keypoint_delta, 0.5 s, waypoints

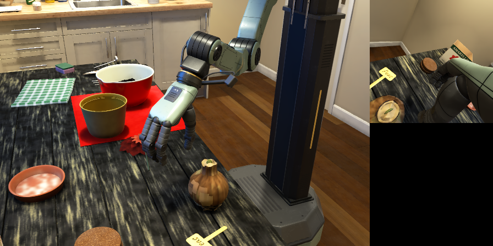R -26 461 762, 0 100 0, -70 0 -71, 72, tips 20 11 149, 27 102 150, 5 102 150, -16 103 145. Camera 621, 0 45 89, 100 0 0

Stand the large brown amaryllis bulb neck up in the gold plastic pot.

R586499499495500506504500497t500500500i500500500m500500500r500500500
